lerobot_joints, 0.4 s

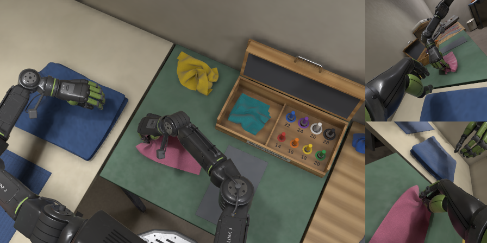R joints 73 -9 -95 55 101 -49 -42, 447 205 876, 1 -2 -100, -12 99 -2, 0, tips 18 51 120, 30 55 126, 4 51 125, -13 48 122, -28 50 109. L joints 21 74 -23 78 140 -75 -87, 433 396 993, 16 -44 -89, -31 83 -46, 27, tips 15 -26 124, 21 -68 125, 4 -68 125, -12 -68 122, -28 -69 109. Torso joints 472. Base. Camera 84 -174 2371, 29 19 -94, 45 -89 -4
{"right_j1.pos": 73.0, "right_j2.pos": -9.0, "right_j3.pos": -95.3, "right_j4.pos": 54.8, "right_j5.pos": 101.0, "right_j6.pos": -48.7, "right_j7.pos": -42.2, "right_grip.pos": 0, "right_thumb_x.pos": 18.4, "right_thumb_y.pos": 51.4, "right_thumb_z.pos": 120.1, "right_index_x.pos": 30.4, "right_index_y.pos": 54.9, "right_index_z.pos": 125.7, "right_middle_x.pos": 4.0, "right_middle_y.pos": 51.2, "right_middle_z.pos": 124.6, "right_ring_x.pos": -12.6, "right_ring_y.pos": 48.1, "right_ring_z.pos": 121.8, "right_little_x.pos": -28.0, "right_little_y.pos": 50.0, "right_little_z.pos": 109.4, "left_j1.pos": 21.0, "left_j2.pos": 73.8, "left_j3.pos": -23.0, "left_j4.pos": 77.7, "left_j5.pos": 140.2, "left_j6.pos": -74.6, "left_j7.pos": -87.4, "left_grip.pos": 28, "left_thumb_x.pos": 15.2, "left_thumb_y.pos": -25.8, "left_thumb_z.pos": 124.2, "left_index_x.pos": 20.9, "left_index_y.pos": -67.6, "left_index_z.pos": 125.5, "left_middle_x.pos": 3.9, "left_middle_y.pos": -67.5, "left_middle_z.pos": 125.2, "left_ring_x.pos": -12.3, "left_ring_y.pos": -67.7, "left_ring_z.pos": 121.9, "left_little_x.pos": -27.9, "left_little_y.pos": -69.3, "left_little_z.pos": 109.5, "t1.pos": 472.3, "forward.pos": 0.0, "left.pos": 0.0, "turn_left.pos": 0.0}

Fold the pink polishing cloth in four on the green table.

{"right_j1.pos": 71.4, "right_j2.pos": -6.9, "right_j3.pos": -94.0, "right_j4.pos": 59.7, "right_j5.pos": 95.8, "right_j6.pos": -47.3, "right_j7.pos": -37.1, "right_grip.pos": 0, "right_thumb_x.pos": 19.8, "right_thumb_y.pos": 73.1, "right_thumb_z.pos": 107.0, "right_index_x.pos": 19.4, "right_index_y.pos": 36.9, "right_index_z.pos": 116.5, "right_middle_x.pos": 4.9, "right_middle_y.pos": 44.3, "right_middle_z.pos": 120.7, "right_ring_x.pos": -12.6, "right_ring_y.pos": 48.5, "right_ring_z.pos": 121.8, "right_little_x.pos": -27.8, "right_little_y.pos": 50.5, "right_little_z.pos": 109.4, "left_j1.pos": 21.0, "left_j2.pos": 73.8, "left_j3.pos": -23.0, "left_j4.pos": 77.7, "left_j5.pos": 140.2, "left_j6.pos": -74.6, "left_j7.pos": -87.4, "left_grip.pos": 28, "left_thumb_x.pos": 15.2, "left_thumb_y.pos": -25.9, "left_thumb_z.pos": 124.2, "left_index_x.pos": 21.2, "left_index_y.pos": -67.7, "left_index_z.pos": 125.6, "left_middle_x.pos": 3.9, "left_middle_y.pos": -67.4, "left_middle_z.pos": 125.2, "left_ring_x.pos": -12.3, "left_ring_y.pos": -67.7, "left_ring_z.pos": 121.9, "left_little_x.pos": -27.9, "left_little_y.pos": -69.4, "left_little_z.pos": 109.5, "t1.pos": 472.1, "forward.pos": 0.0, "left.pos": 0.0, "turn_left.pos": 0.0}
